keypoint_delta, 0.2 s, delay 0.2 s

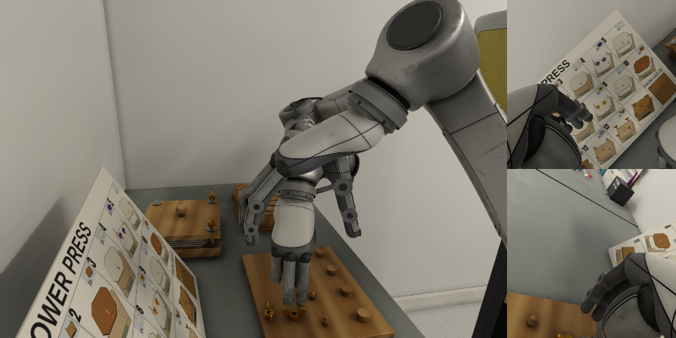R 79 373 456, 0 100 0, -24 0 -97, 27, tips 15 29 135, 25 72 136, 7 72 135, -11 43 71. L 63 197 355, 0 100 0, 100 0 5, 104, tips 9 10 133, 25 -112 135, 6 -113 135, -11 -113 131. Base. Camera 454, 1 33 94, 100 -2 0

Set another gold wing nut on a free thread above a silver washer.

R500505500501501505499501496t500500500m500500500r500500500 L500500500 B500500500
